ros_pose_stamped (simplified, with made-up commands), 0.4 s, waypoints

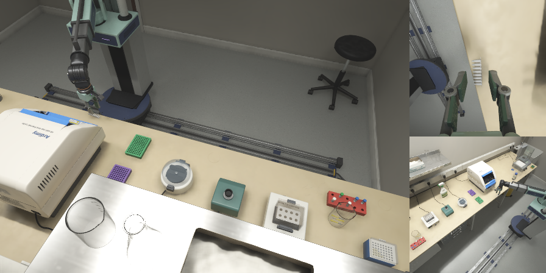R 620 319 65, 0 0 -100, 99 -15 0, 37. Base. Camera 1385 1164 1101, -59 -19 -79, -31 95 1
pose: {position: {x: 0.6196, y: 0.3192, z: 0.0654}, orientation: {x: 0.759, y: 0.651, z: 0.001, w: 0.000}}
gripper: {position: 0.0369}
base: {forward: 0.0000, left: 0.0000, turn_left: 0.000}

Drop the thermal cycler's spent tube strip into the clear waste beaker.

pose: {position: {x: 0.6177, y: 0.3207, z: 0.0143}, orientation: {x: 0.755, y: 0.656, z: 0.008, w: 0.011}}
gripper: {position: 0.0312}
